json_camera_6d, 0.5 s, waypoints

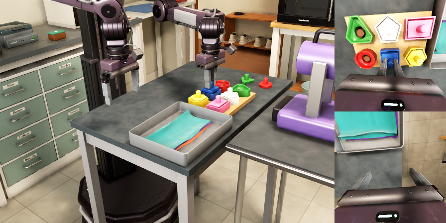R -138 -55 1088, 5 89 45, -61 38 -69, 110. L 159 -102 1288, 5 89 45, -73 34 -60, 17. Base. Camera 570, -5 -89 -45
{"right": {"position": [-0.138, -0.055, 1.088], "rotation": [0.788, 0.244, -0.565, -0.614, 0.383, -0.690], "gripper": 0.110}, "left": {"position": [0.159, -0.102, 1.288], "rotation": [0.687, 0.297, -0.664, -0.726, 0.338, -0.599], "gripper": 0.017}, "base": [0.000, 0.000, 0.000]}

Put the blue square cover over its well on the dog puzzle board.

{"right": {"position": [-0.139, -0.055, 1.088], "rotation": [0.788, 0.244, -0.565, -0.614, 0.383, -0.690], "gripper": 0.110}, "left": {"position": [0.159, -0.097, 1.291], "rotation": [0.687, 0.297, -0.664, -0.725, 0.338, -0.600], "gripper": 0.014}, "base": [0.000, 0.000, 0.000]}
